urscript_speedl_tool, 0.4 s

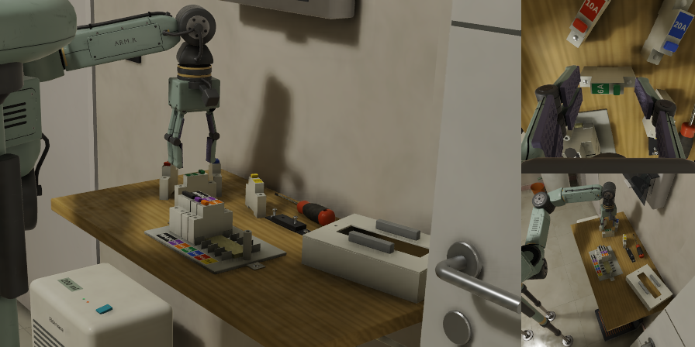R -113 447 1584, 0 100 0, 88 1 48, 60. Base. Camera 543, 1 29 96, 100 -3 0

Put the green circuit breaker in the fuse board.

speedl(in_tool([-0.005, -0.003, 0.074, 0.00, 0.00, 0.00]), a=5)
rq_move(128)
set_base([0.000, 0.000, 0.000])
